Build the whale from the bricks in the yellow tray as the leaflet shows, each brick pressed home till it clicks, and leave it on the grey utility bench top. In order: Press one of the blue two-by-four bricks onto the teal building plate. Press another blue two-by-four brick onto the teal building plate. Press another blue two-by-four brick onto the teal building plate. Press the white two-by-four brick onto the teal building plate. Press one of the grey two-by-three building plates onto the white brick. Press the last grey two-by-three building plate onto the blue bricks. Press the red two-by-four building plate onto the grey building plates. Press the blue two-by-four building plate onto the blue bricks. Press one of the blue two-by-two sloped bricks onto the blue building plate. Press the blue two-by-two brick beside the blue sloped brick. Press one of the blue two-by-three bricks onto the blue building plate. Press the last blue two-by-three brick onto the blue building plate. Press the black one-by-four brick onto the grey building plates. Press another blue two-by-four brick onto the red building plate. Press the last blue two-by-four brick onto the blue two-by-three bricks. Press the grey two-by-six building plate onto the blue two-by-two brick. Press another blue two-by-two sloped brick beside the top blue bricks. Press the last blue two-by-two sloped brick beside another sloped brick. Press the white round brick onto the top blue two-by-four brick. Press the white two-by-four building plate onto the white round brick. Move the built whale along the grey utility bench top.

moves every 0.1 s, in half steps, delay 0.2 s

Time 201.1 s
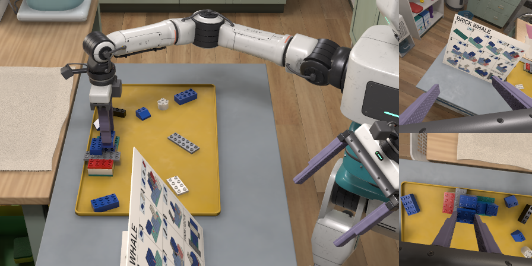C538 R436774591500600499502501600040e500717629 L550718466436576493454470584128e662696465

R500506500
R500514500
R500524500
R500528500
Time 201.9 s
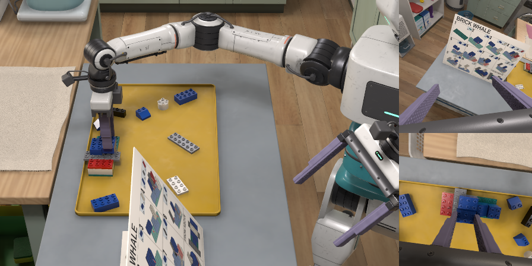C538 R436780591500600500501500600040e500718629 L550718466436576493454470584128e662696465

R500508500
R500508500
R500514500
R500520500
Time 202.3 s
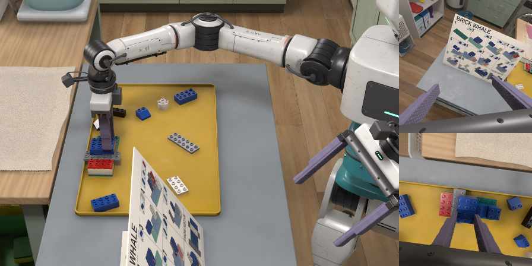C538 R436781591500600500501500600040e500719629 L550717466436576493454470584128e662696465

R500526500
R500532500
R500528500
R500526500
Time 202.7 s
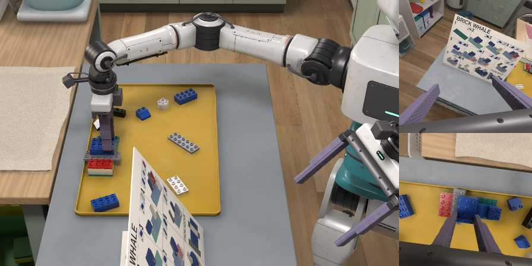C538 R436782591500600500501500600041e500719630 L550717466436576493455470584128e662696465

R500514500
R500504500
R500502500
hold
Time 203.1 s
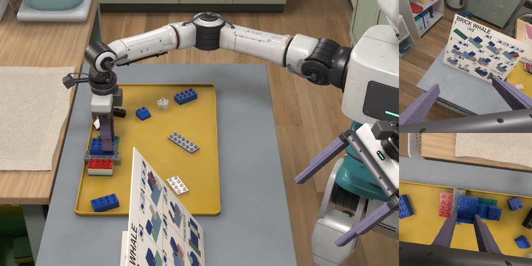C538 R436782591500600500501500600040e500719629 L550717466436576493455470584128e662696465

hold
hold
R502502499499500498510
R502502499499500498507
hold
